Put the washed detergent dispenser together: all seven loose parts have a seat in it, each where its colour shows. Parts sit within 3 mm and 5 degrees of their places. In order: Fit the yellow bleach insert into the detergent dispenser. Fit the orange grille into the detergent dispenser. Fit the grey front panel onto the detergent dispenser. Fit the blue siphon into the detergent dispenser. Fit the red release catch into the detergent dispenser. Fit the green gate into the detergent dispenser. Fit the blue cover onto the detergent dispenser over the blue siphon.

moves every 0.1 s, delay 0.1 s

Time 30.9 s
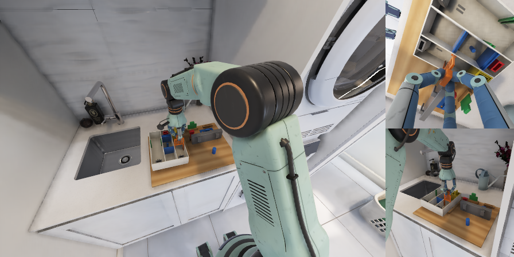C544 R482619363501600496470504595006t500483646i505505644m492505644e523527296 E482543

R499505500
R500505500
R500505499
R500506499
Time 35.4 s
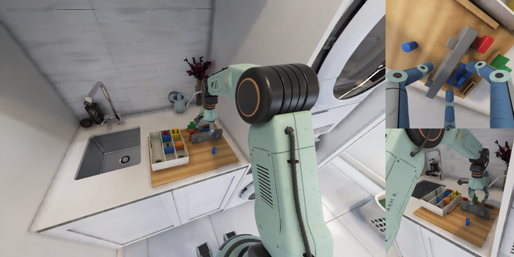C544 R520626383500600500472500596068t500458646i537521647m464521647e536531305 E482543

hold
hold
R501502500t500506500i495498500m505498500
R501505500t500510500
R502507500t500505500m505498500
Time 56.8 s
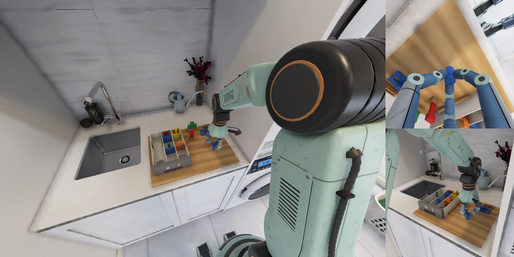C544 R529629358500600500423500436015t500486646i512508646m485508646e541519287 E482543

R476474503500520500500
R469477504500525500500
R466482505499528500500
R466487505499530500500
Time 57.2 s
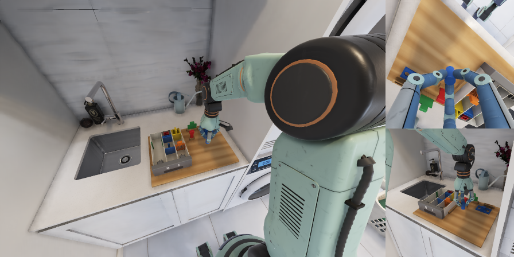C544 R518618359501600500407501464015t500486646i512508646m485508646e539518284 E482543

R468492505500531500500m520491488
R469494504500531500500
R470495504500532501500
R471497504500533501500
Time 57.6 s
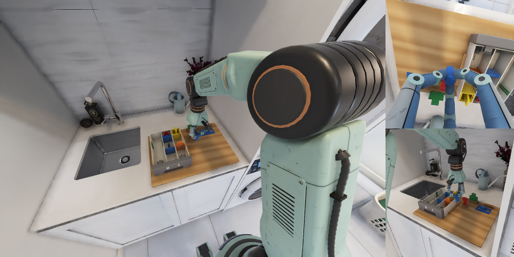C544 R504614361501600499401501511015t500486646i513508646m485509646e534520287 E482543

R471498504499533500500
R470500504499532500500
R468501504500532501500
R467502504500531501500
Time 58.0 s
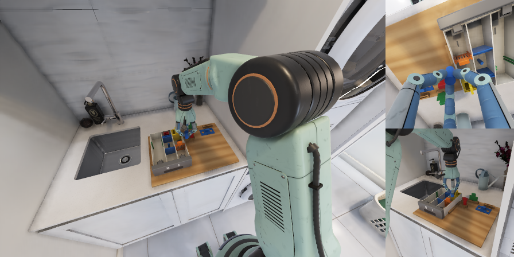C544 R491614363501600499417501556015t500486646i513508646m485509646e529523291 E482543

R465505505500530500500
R463508505500529500500
R462514505500526501500
R465519505500522501500
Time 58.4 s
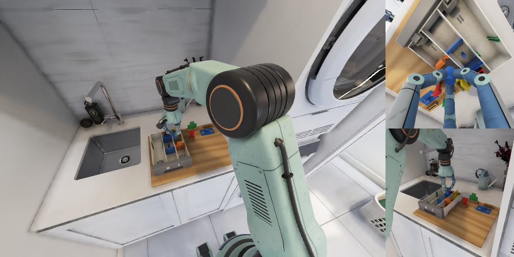C544 R475616365500600499450501587015t500486646i513508646m485509646e522528296 E482543

R476524503500516500500
R488526501500510500500
R497520500
R500513500501501501500
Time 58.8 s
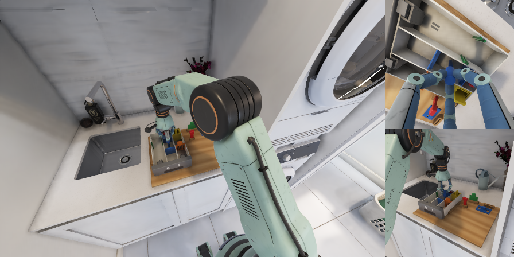C544 R466627366500600498469502595015t500486646i513508646m485509646e514535301 E482543

hold
R500502500
R500500500
hold
Rm519489489
R500500500
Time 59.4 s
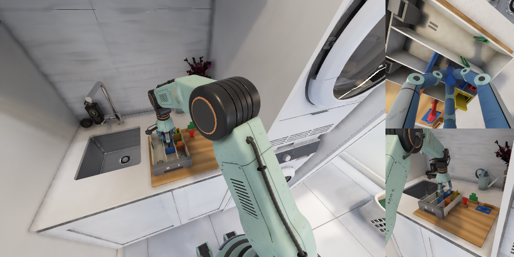C544 R466629366499600499469501595015t500486646i513508646m485509646e514536302 E482543

R499501500
R499503500
R500504500
R500505500
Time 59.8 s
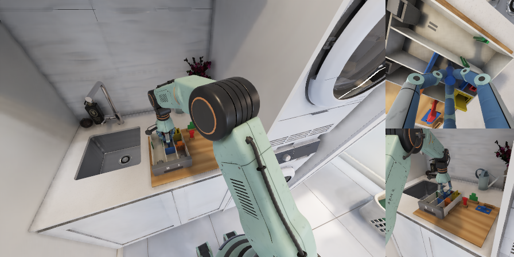C544 R466630366499600499469501595015t500486646i513508646m485508646e514536302 E482543

R500505500
R500505500
R500504500
R500504500
